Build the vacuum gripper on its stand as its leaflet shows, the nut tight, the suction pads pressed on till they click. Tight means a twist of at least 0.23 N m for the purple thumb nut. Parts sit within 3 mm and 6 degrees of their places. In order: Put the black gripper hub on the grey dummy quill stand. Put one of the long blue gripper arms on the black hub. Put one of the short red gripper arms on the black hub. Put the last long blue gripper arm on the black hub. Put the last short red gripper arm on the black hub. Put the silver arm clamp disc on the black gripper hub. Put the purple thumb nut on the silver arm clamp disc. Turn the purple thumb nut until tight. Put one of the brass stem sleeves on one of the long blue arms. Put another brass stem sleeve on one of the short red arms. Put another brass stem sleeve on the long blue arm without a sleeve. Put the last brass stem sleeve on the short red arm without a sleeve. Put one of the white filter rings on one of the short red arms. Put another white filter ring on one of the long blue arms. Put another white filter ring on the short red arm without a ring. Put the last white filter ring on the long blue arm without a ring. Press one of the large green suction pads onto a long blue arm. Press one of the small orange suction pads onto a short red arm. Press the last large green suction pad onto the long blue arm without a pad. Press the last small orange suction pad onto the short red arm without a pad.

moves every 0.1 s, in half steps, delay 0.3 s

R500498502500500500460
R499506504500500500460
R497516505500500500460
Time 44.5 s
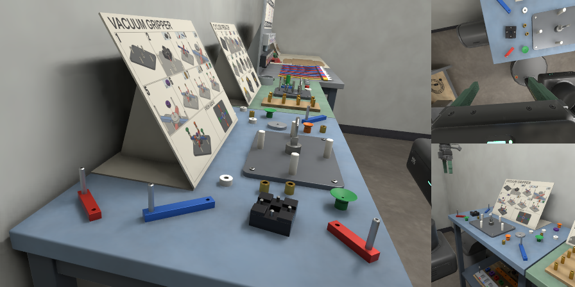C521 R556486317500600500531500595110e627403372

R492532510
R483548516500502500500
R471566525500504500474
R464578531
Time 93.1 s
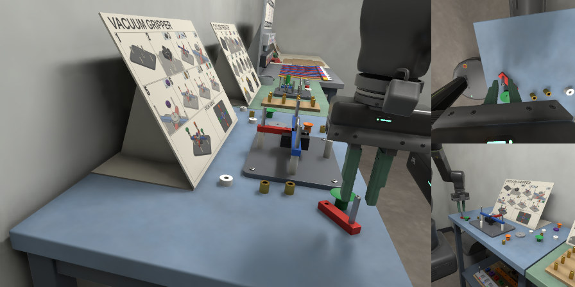C521 R551552338500600500404500527020e599416355

hold
hold
hold
R502500502500502500480
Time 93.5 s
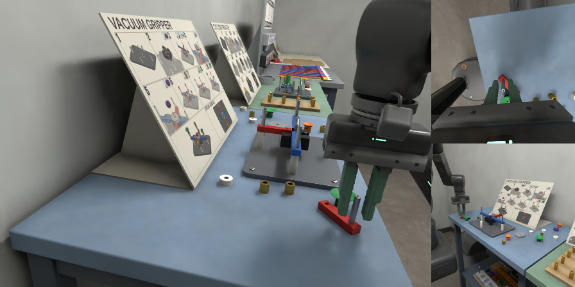C521 R551556338500600500404500527020e597418353

hold
hold
R500498502
hold
hold
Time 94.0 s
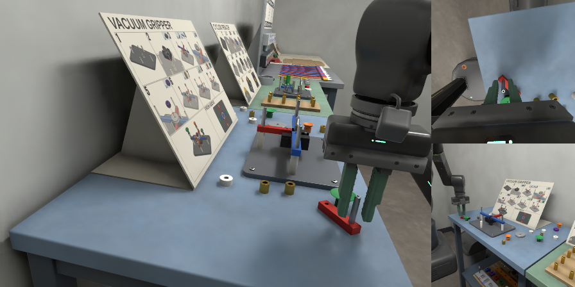C521 R551556338500600500404500528013e597418353

R500494502
R502484502
R502464502500498500500
R500442502
R505430521500490500500
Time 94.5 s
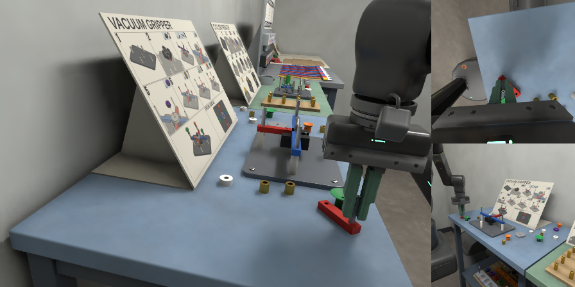C521 R551555338500600500404500528007e598417354

R512432553500476500500
R519446578500464500500
R527462592500458500500
R532478599502454500500
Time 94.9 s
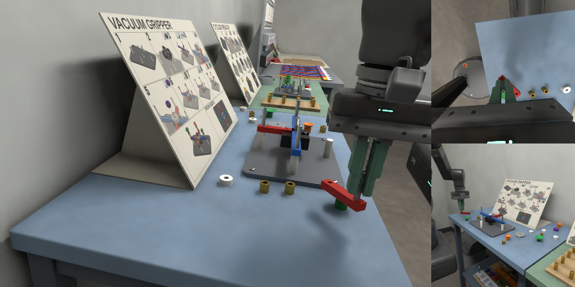C521 R552543341500600500402500522007e607410363

R535488601502452500500
R533494601502454500500
R530496600502454500500
R523500595502456500500
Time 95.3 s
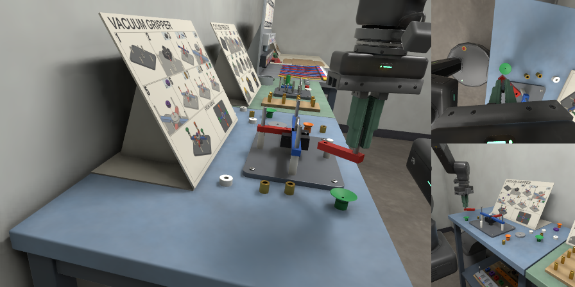C521 R556536358500600499400500495007e614406372

R517502586502460500500
R509504576502466500500
R503504567500470502500
R496506554500474500500
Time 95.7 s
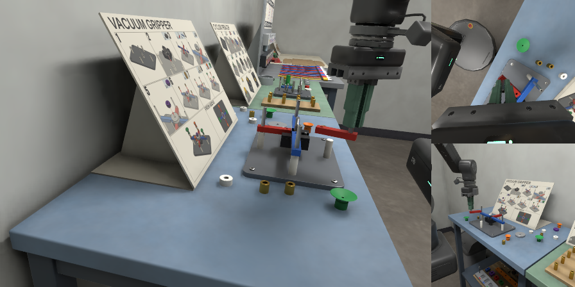C521 R563535378500600500408500462007e620404381

R493506543502480500500
R492508528502488500500
R497510513500494502500
R498508502
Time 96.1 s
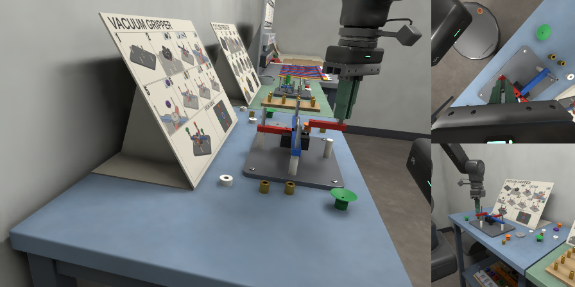C521 R564536393500600499419500442007e619404385

hold
hold
hold
R502504500500504500500
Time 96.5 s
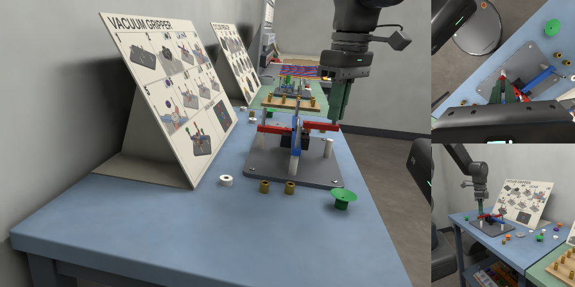C521 R563538396500600500423500437007e616404386

R502510500500506500500
R500512500500506500500
R500512500
R502512500
R502512500
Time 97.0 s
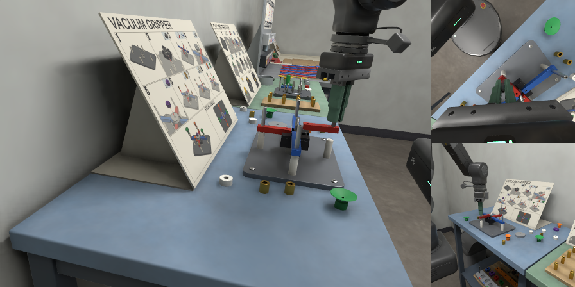C521 R563540396500600500421500439007e614405385

R502510502
R502508502
hold
hold
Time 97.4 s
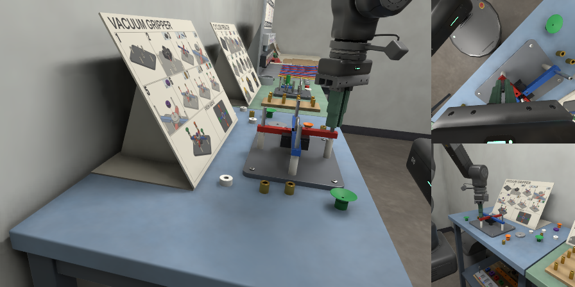C521 R563542396500600500420500440007e611406385

R500500500
hold
R500500500500500500540
R502500500500500500540
R502500500500500500540
R502500500500500500540
R500500500500500500540
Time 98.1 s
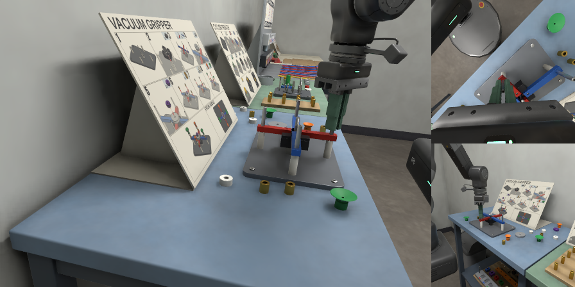C521 R563543396500600500420500440007e610406385

R500500502500500500523
hold
hold
R502498500
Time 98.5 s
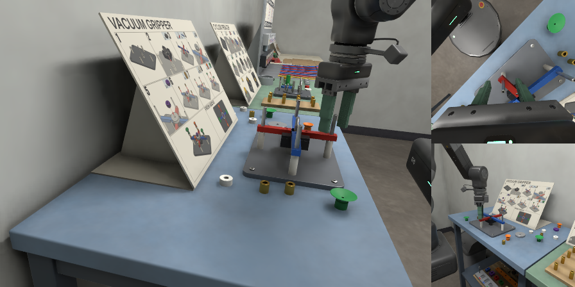C521 R563543396500600500420500440066e610406385

R502488500
R499480504
R492482528500498500500
R484488557
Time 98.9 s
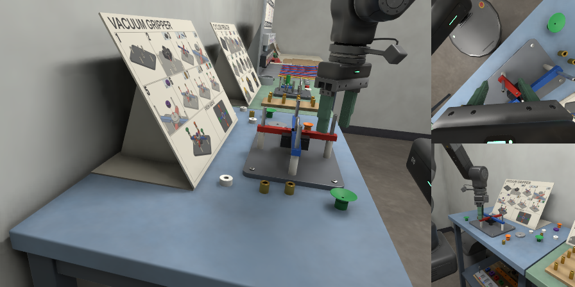C521 R563543396500600500420500440066e610406385

R477496581
R474502596
R473508600500498500500
R473510600
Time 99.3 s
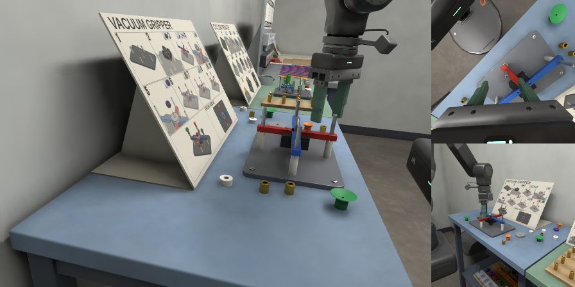C521 R560540407500600500421500439066e610406389

R471514601
R471518599502498502500
R474522594
R478526585502498500500
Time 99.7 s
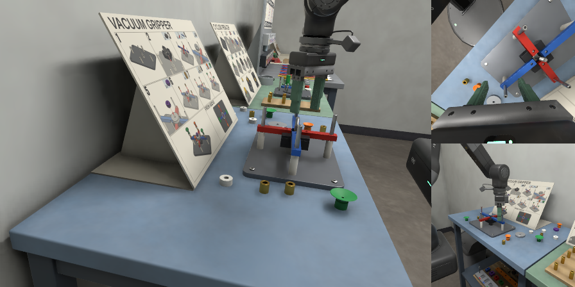C521 R554542428500600499421500438066e601410399

R481532572
R485536554
R491536535
R496534519
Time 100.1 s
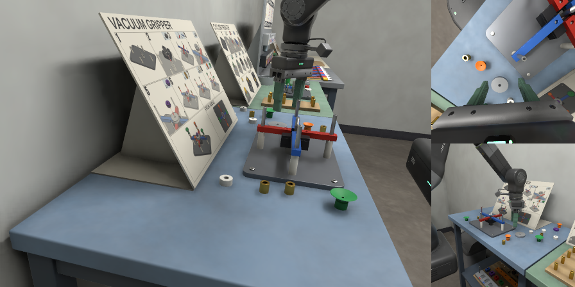C521 R549547445500600499422500438066e594414408

R498526509
R500516500
R502506498
hold
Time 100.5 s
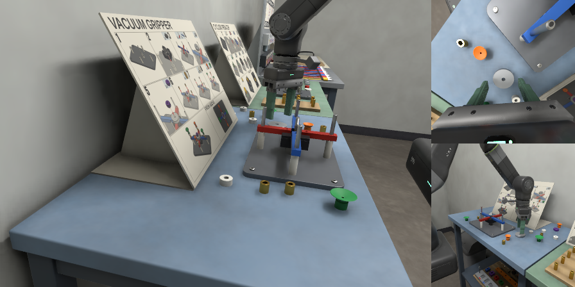C521 R547555452500600500422500438066e586421415

hold
R502504498
R502510498
R502516498
R502520500
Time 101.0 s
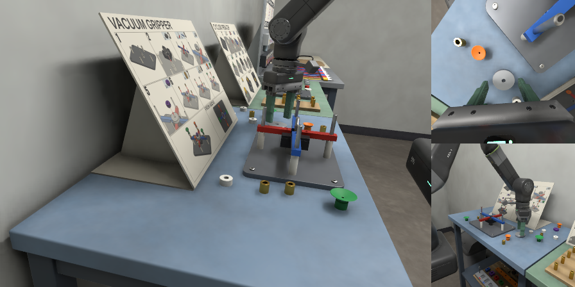C521 R547556452500600500422500437066e585422416

R502516500
R502510500
hold
hold
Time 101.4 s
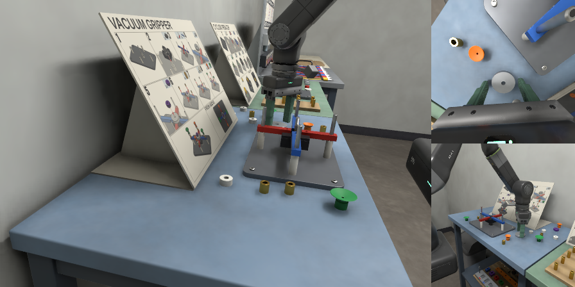C521 R547560452500600500422500437066e583423416

hold
R500498498500500500479
hold
hold
hold
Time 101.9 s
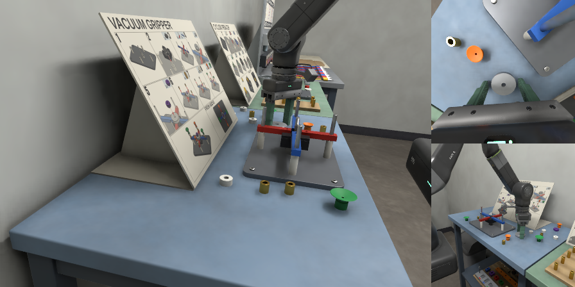C521 R547561452500600500422500437066e582424417

hold
hold
hold
hold
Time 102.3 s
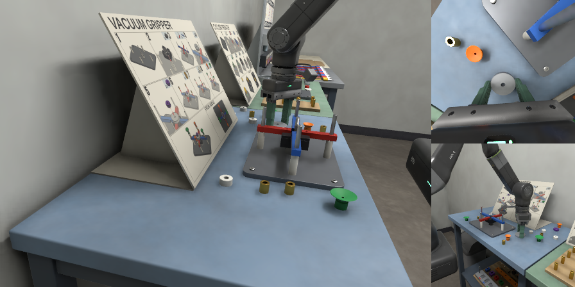C521 R547561452500600500422500437053e582424417

R502492500
R502482500
R490470490
R470458474
R457450452
R454446432
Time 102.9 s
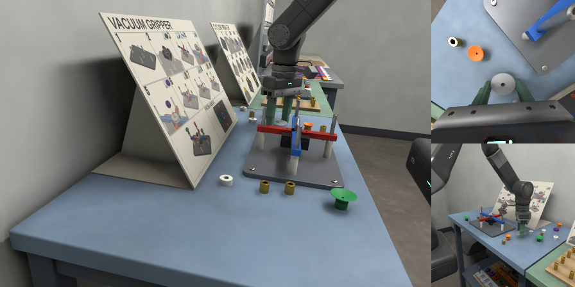C521 R546558451500600500422500438053e584422415

R465446418
R483448407
R501450403
R515454402
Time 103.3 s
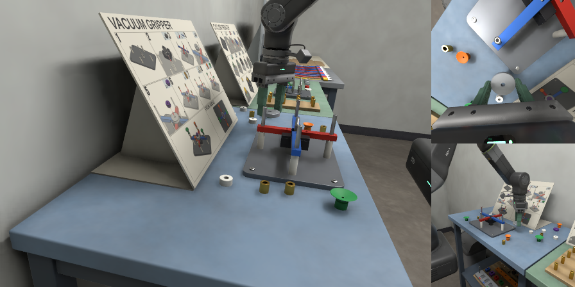C521 R537548440500600500422501438053e586419408

R527460408
R531468417
R531476428
R529482436
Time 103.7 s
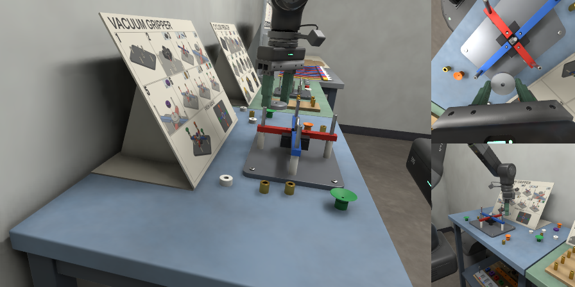C521 R539537418500600501422501437053e598411394

R523492448
R516502462
R509510475
R504512489
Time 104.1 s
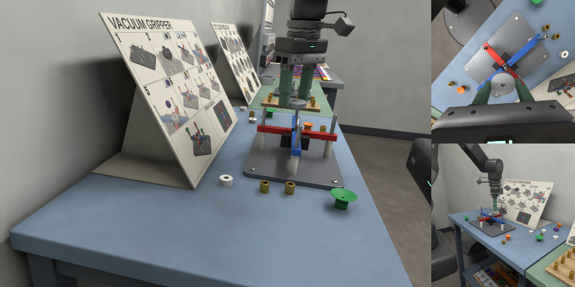C521 R544534404500600500422500437053e606407388

R502508498
R502502502
R502500502500498502500
hold
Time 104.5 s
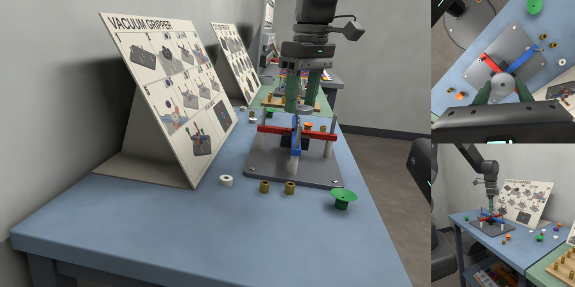C521 R545536400501600500422500437053e605408387

R502498500500500500500
R502502500
R500508500
R500512502
